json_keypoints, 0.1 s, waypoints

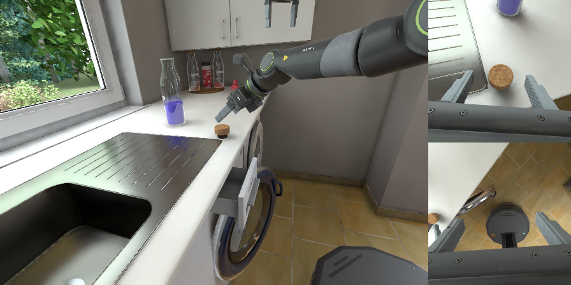R 598 46 1167, 0 0 -100, 0 -100 0, 110. L 440 376 906, 69 29 -66, 42 -91 3, 79. Camera -103 665 1089, 84 -36 -41, -42 -90 -7
{"right": {"points": [598.6, 46.6, 1287.4, 598.3, 111.4, 1167.3, 598.3, -18.6, 1167.5]}, "left": {"points": [356.7, 340.9, 985.3, 460.6, 331.2, 908.1, 419.4, 421.2, 904.9]}}

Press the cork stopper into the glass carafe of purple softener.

{"right": {"points": [598.2, 47.1, 1287.3, 598.1, 111.9, 1167.3, 598.1, -18.1, 1167.4]}, "left": {"points": [358.5, 341.7, 980.0, 461.8, 329.0, 902.4, 424.6, 420.8, 901.0]}}
